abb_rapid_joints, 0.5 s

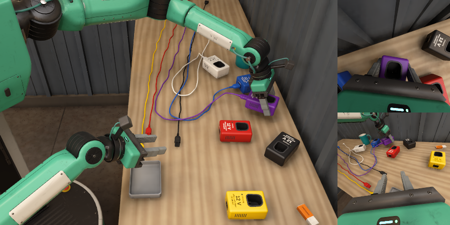R joints 59 5 -80 99 -139 39 21, 494 283 129, 23 86 -45, 97 -26 -1, 40. L joints 52 77 -61 72 -99 55 10, 603 724 50, 39 11 -91, 26 -96 0, 65. Torso joints 654. Camera 928 -131 795, -50 54 -68, 73 68 0
T_ROB_R: MoveAbsJ [58.7,5.0,-80.2,98.5,-138.7,38.7,20.6], vmax, fine, tool0;
T_ROB_R: g_MoveTo 40.2;
T_ROB_L: MoveAbsJ [51.6,77.2,-61.3,72.1,-99.1,55.0,10.2], vmax, fine, tool0;
T_ROB_L: g_MoveTo 64.9;
Set_torso [653.5];

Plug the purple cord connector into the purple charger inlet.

T_ROB_L: MoveAbsJ [49.4,75.5,-62.0,69.6,-98.6,51.9,8.7], vmax, fine, tool0;
T_ROB_L: g_MoveTo 54.8;
